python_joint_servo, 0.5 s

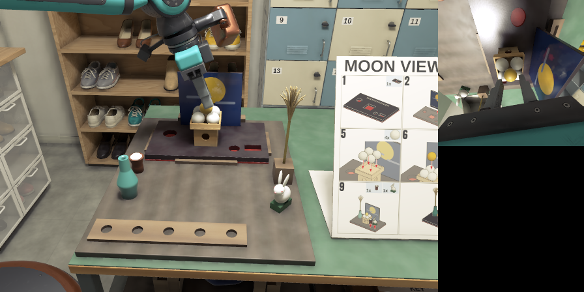R joints -52 -6 104 -9 64 26, 458 453 134, 30 16 -94, -48 88 0, 34. Camera 729 -166 433, -31 79 -53, 93 36 0
arm.servo_j([-0.901, -0.107, 1.814, -0.151, 1.122, 0.446])
arm.gripper.move(0.034)

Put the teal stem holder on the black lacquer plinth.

arm.servo_j([-0.837, -0.249, 1.922, -0.119, 1.118, 0.335])
